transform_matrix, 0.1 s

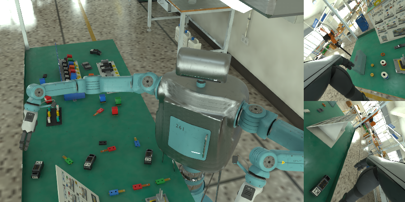R 505 -624 1012, 13 -22 -97, 87 49 0, 96, tips 15 -12 123, 21 105 125, 4 105 125. L 440 320 1074, 0 0 -100, -100 -1 0, 96, tips 15 11 123, 21 -105 124, 4 -105 125. Base. Camera 1121 353 1993, -71 -39 -59, -51 86 3
right matrix: -0.474 0.871 0.125 0.505 0.842 0.490 -0.224 -0.624 -0.257 -0.001 -0.966 1.012; gripper: 0.096; thumb: 0.015 -0.012 0.123; index: 0.021 0.105 0.125; middle: 0.004 0.105 0.125
left matrix: 0.006 -1.000 0.001 0.440 -1.000 -0.006 0.002 0.320 -0.002 -0.001 -1.000 1.074; gripper: 0.096; thumb: 0.015 0.011 0.123; index: 0.021 -0.105 0.124; middle: 0.004 -0.105 0.125
base: 0.000 0.000 0.000

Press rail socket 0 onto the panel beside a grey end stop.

right matrix: -0.474 0.871 0.125 0.506 0.842 0.490 -0.224 -0.623 -0.257 -0.001 -0.966 0.975; index: 0.021 0.105 0.124; middle: 0.004 0.106 0.125
left thumb: 0.014 0.012 0.123; index: 0.021 -0.105 0.125
